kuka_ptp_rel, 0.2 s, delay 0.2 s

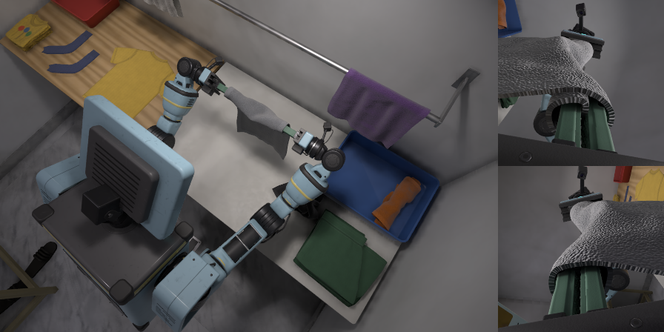R joints 83 6 10 63 92 -103 -164, 614 -150 416, -2 100 0, 33 1 -94, 3. L joints 80 -2 4 70 86 -93 -162, 614 53 416, 2 -100 0, -33 -1 94, 4. Torso joints 447. Base. Camera 211 -382 1267, 25 25 -94, 62 -79 -5

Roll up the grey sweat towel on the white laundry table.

R: GRIP(0.0)
L: GRIP(5.4)
